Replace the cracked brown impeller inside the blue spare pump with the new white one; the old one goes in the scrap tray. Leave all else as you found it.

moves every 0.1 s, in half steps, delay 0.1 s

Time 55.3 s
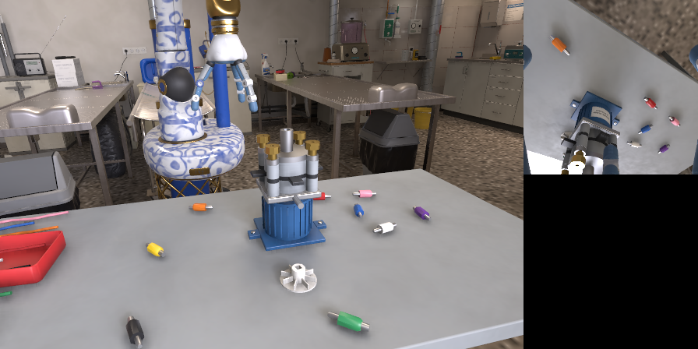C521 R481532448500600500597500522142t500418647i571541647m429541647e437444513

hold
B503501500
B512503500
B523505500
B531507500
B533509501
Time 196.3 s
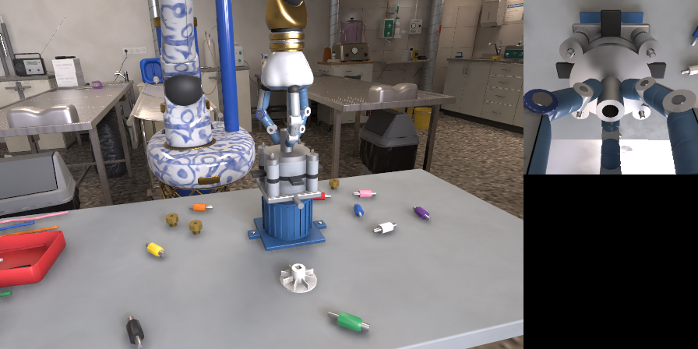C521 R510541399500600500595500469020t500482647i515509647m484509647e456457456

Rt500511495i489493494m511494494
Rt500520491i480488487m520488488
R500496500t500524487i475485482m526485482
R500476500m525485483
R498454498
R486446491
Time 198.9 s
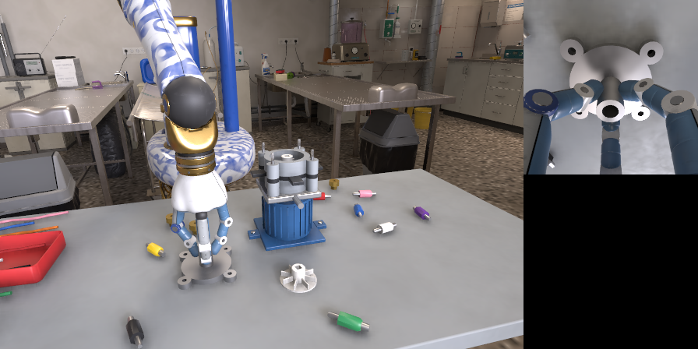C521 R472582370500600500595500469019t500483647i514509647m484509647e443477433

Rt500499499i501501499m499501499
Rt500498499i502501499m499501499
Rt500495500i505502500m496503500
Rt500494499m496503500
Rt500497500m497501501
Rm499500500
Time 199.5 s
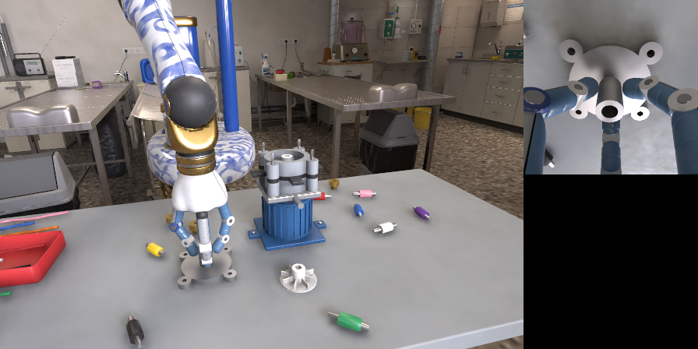C521 R473582370500600500595500469030t500477646i519512646m480512646e443477433

R500494500m500499500
R500486500
R500470500
R500454500
R502436502
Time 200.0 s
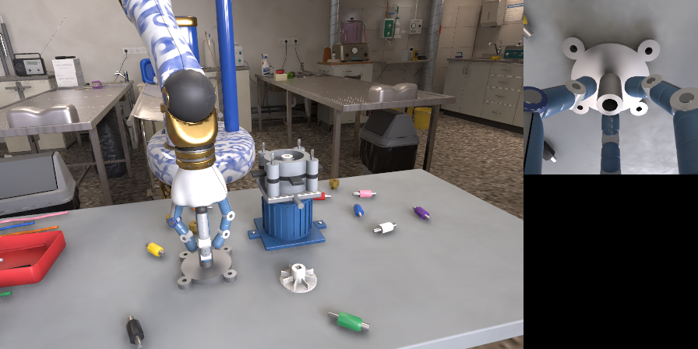C521 R473578370500600500595500469031t500477647i520512647m479512646e442474435

R504420503t500503500i498498500m502499500
R509404508t500505500i496497500m504498500
R516396513
R526394520t500502499i497498499m503499499
R539402529t500509496i489494494m511494495
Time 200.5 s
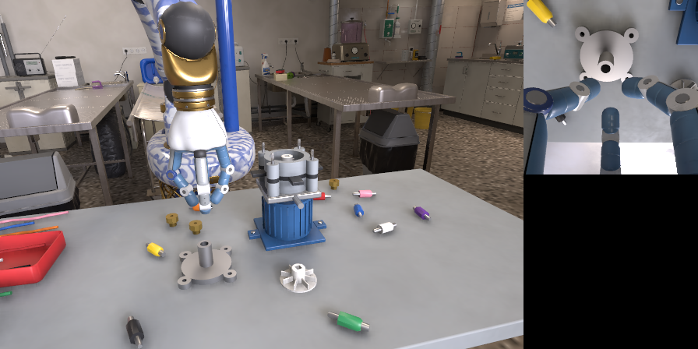C521 R475553373500600499595500469023t500481647i517509647m482510646e444464445

R558424543t500502499i498499499m502499499e516474532
R576452557t500506498i493496497m507496497
R586478565t500495502i505503503m496502503
R590494570t500496502
R584498565
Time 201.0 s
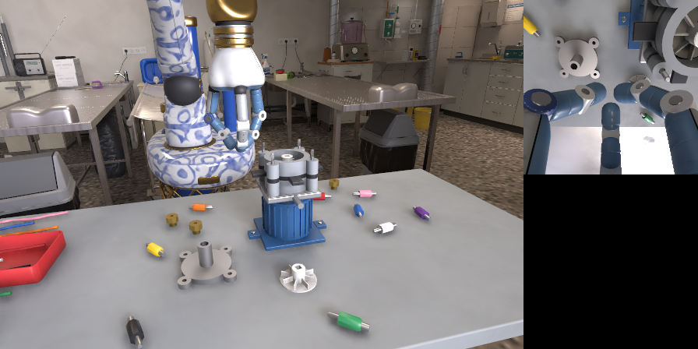C521 R492538385500600499595500469010t500486644i511506644m489507644e448459452

R576498557
R558500543
R539502531
R518500514
hold
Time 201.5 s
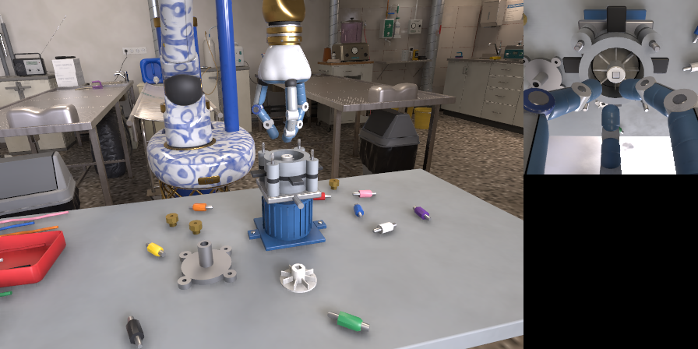C521 R510538399499600500595501469020t500482646i516509646m485509647e456457456

hold
R500500500
R500502500
R500518500
R500534500
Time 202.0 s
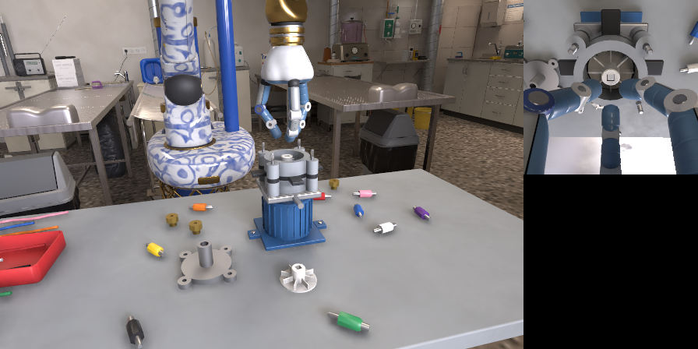C521 R510540399500600500595500469020t500482646i516509646m485509647e456457456

R500534500
R498528502
R498524500
R500522500t500503500i498499500m502499500
R500518500t500505500i496498500m504498500
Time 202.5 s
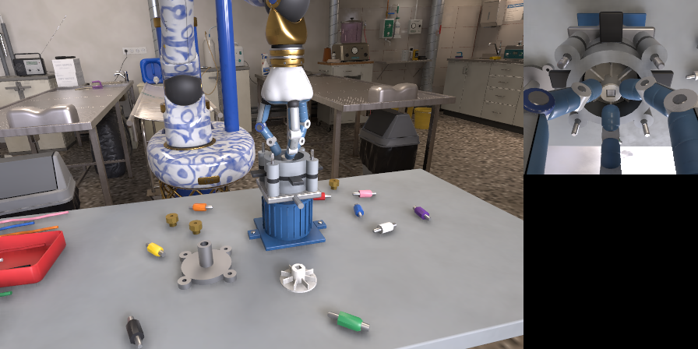C521 R510548399500600500595500469020t500482647i515509646m485509647e456459453

R500512500m504497500
Rt500502499i498499499m503498499
Rt500506497i493496496m508495495
Rt500510495i488493493m513492492
Rt500511494i486492492m514492491
R500498500i487493493
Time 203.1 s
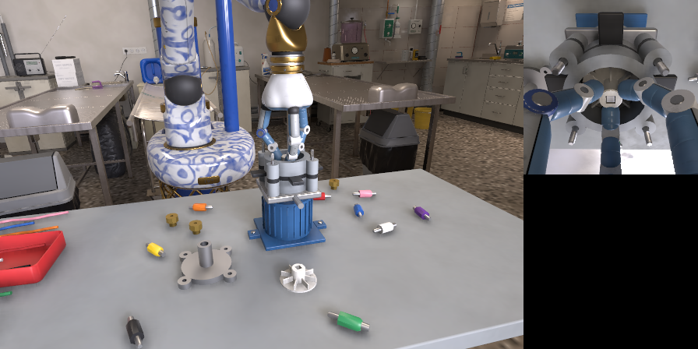C521 R510550399500600500595500469016t500484646i514508646m486508646e456459453

R500478500m513492493
R500456500m513492493
R500448502
R498446500
R489448494
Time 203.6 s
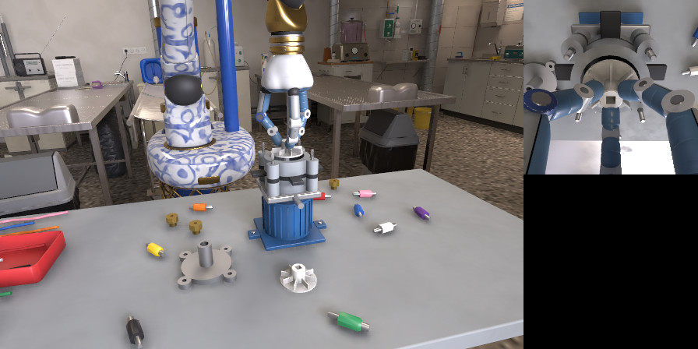C521 R510540399500600500595500469016t500484646i514508646m486508646e456457455

R476456487
R447476472
R417496456
R401506446
R399510446
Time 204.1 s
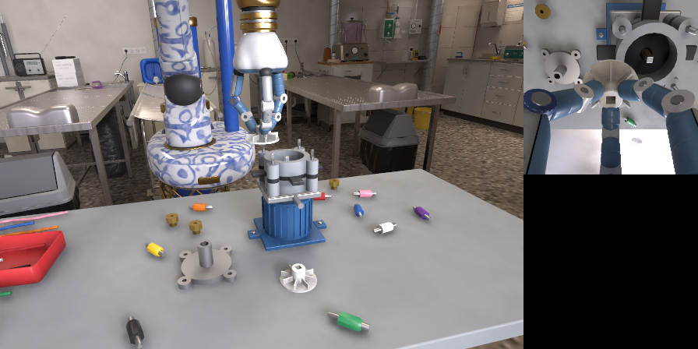C521 R493534390500600500595500469016t500484646i514508646m486508646e449456457

R399518446500500500500e457512481
R399530446
R402546449500500500500
R411558455
R417570458
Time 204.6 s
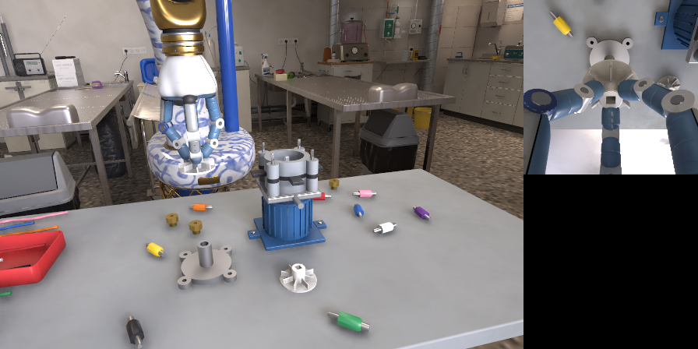C521 R469542377501600501595500469016t500484646i514508646m486508646e440459451

R423576459
R425578460
R426578462
R434572466
R447564470
